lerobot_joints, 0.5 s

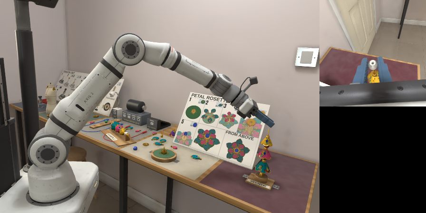R joints -15 32 81 -66 32 -96, 816 96 243, 79 -28 -54, -34 -94 -1, 19. Torso joints 352. Base. Camera 385 -695 475, 3 97 -23, 100 -2 5
{"j1.pos": -15.3, "j2.pos": 32.5, "j3.pos": 81.4, "j4.pos": -66.0, "j5.pos": 31.7, "j6.pos": -96.4, "grip.pos": 17, "t1.pos": 351.7, "forward.pos": 0.0, "left.pos": 0.0, "turn_left.pos": 0.0}

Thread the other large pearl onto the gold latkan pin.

{"j1.pos": -15.4, "j2.pos": 33.4, "j3.pos": 83.0, "j4.pos": -70.0, "j5.pos": 30.8, "j6.pos": -91.7, "grip.pos": 14, "t1.pos": 351.7, "forward.pos": 0.0, "left.pos": 0.0, "turn_left.pos": 0.0}
